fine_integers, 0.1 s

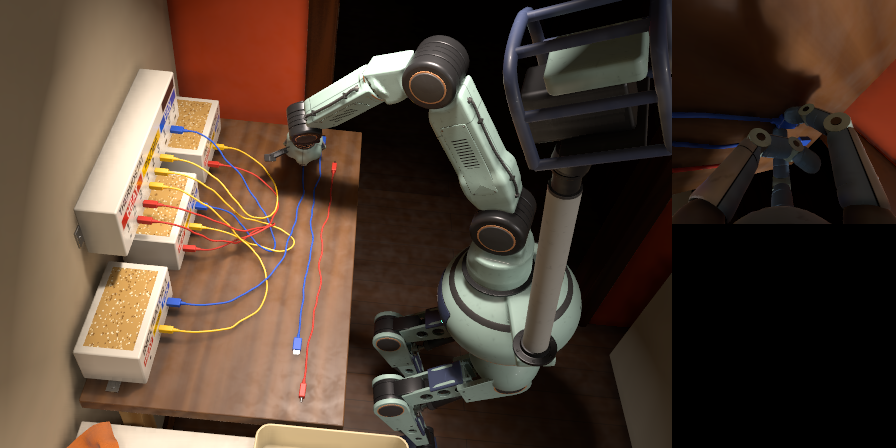R 405 -283 11, 1 -50 -87, 0 -87 50, 21, tips 0 29 102, 13 2 142, -13 2 143. Base. Camera 345 938 1129, -2 -67 -74, -100 -5 7
40529,-28255,1073,26170,24,159,2108,0,2853,10178,1340,165,14226,-1340,221,14252,0,0,0

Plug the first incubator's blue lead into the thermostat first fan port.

40536,-28256,1030,26177,22,161,3322,0,2853,10269,2240,665,14026,-2240,721,14051,20,3,-1
